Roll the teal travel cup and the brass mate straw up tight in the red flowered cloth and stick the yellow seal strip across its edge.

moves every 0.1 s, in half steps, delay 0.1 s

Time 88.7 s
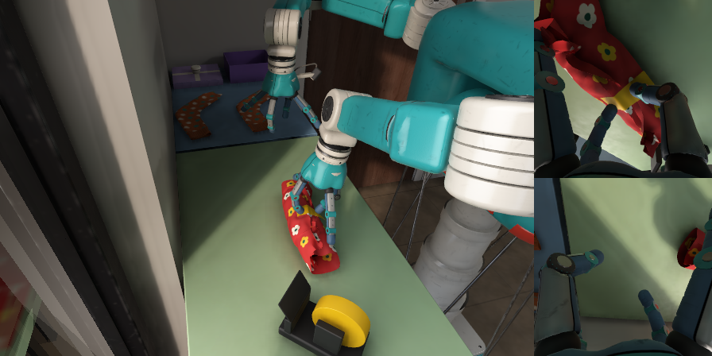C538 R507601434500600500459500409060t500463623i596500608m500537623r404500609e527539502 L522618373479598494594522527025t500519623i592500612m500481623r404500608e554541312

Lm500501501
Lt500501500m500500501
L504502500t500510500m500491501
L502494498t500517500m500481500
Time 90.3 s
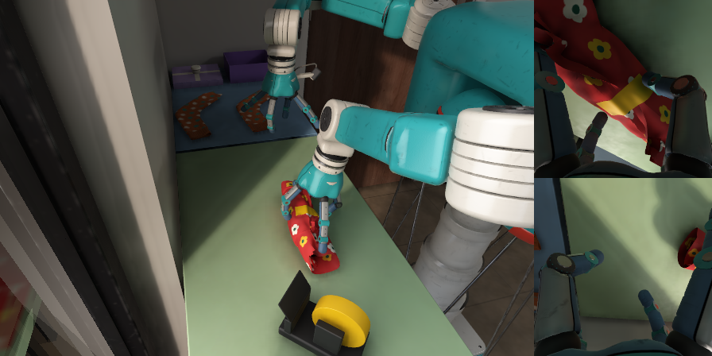C538 R507601434500600500459500409060t500463623i596500608m500537623r404500609e527539502 L519621371476597495595524519060t500536623i592500612m500463623r404500608e555543310

hold
hold
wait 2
Lt500495500m500506500
hold
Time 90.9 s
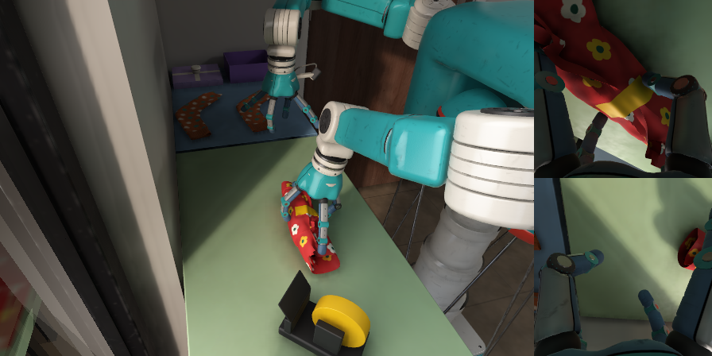C538 R507601434500600500459500409060t500463623i596500608m500537623r404500609e527539502 L519622371476597495595524519058t500536623i592500612m500464623r404500608e555543310

Lt500495500
hold
Lt500493498i503500497m500509497r502500502
Lt500489497i501500500m500516495r505500504
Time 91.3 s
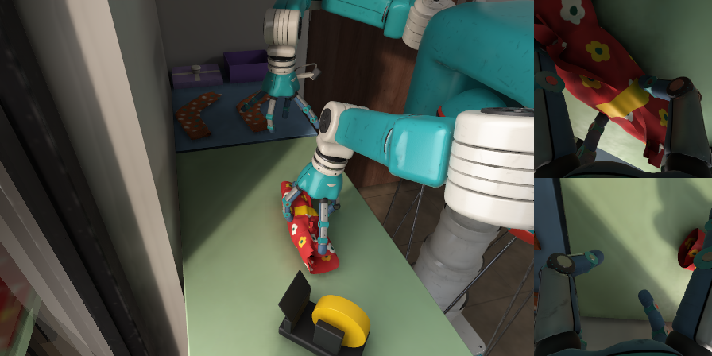C538 R507601434500600500459500409060t500463623i596500608m500537623r404500609e527539502 L519622371476597495595524519049t500531623i592500612m500469623r404500609e555543310

Lt500487495i497500502m500519493
Li496500503m500518494r505500504
Li495500504r505500504
L500498500t500487496i494500504r505500504
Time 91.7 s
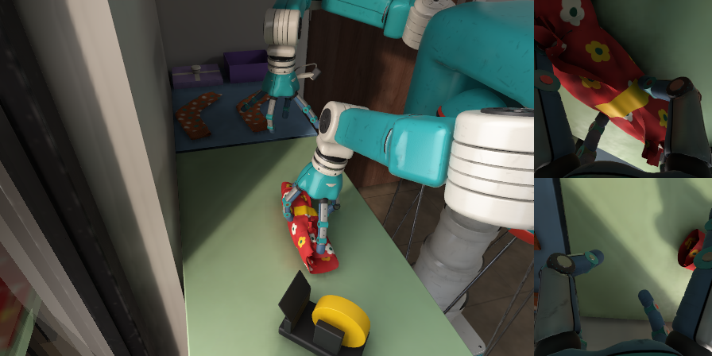C538 R507601434500600500459500409060t500463623i596500608m500537623r404500609e527539502 L519622371476597495595524519048t500531623i589500614m500469623r409500613e555543310

Lr506500504
L502500500r506500504
Li494500504r506500504
Lr506500503
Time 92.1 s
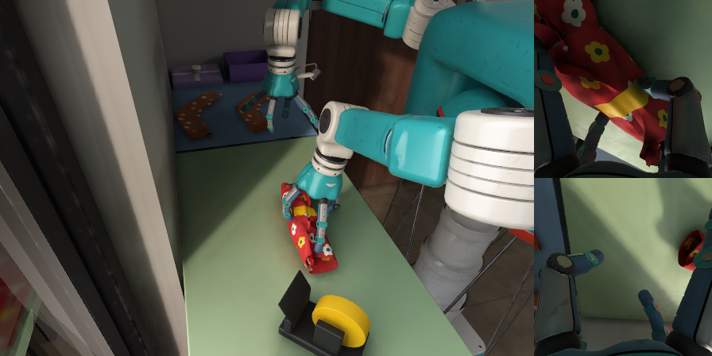C538 R507601434500600500459500409060t500463623i596500608m500537623r404500609e527539502 L519622371476597495595524519048t500531623i588500615m500469623r415500617e555543310

Lr505500503
hold
Lr504500502
Lr503500501
hold
Lr504500502
Lr505500502
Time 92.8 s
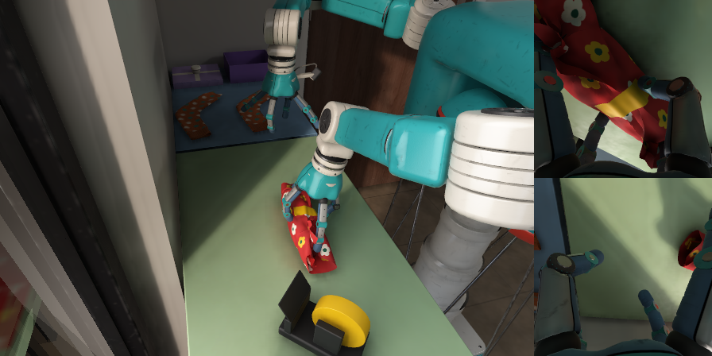C538 R507601434500600500459500409060t500463623i596500608m500537623r404500609e527539502 L519622371476597496595524519048t500531623i588500615m500469623r420500620e555543310

Lt500491497i497500502m500513496r501500500
Lt500501499i503500498m500501499r492500495
Lt500509500i507500494m500491500r486500491
Lt500511500i507500494m500488500
Lt500510501i504500496
Lt500505500i502500498r494500495
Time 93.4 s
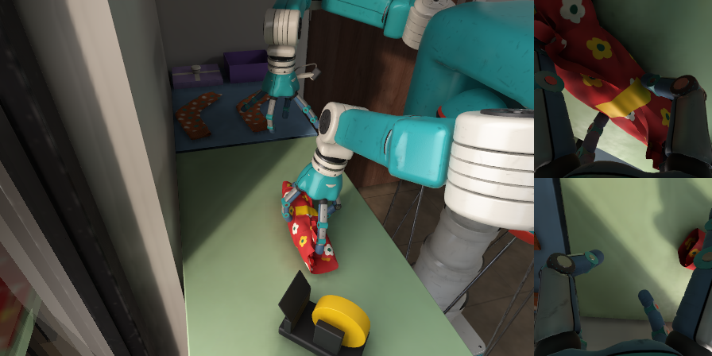C538 R507602434500600500459500409060t500463623i596500608m500537623r404500609e527539502 L519622371476597495595524519064t500539623i592500612m500462623r408500612e555543310

Li504500496m500498500r496500497
hold
L502484502
L506470501e502474502
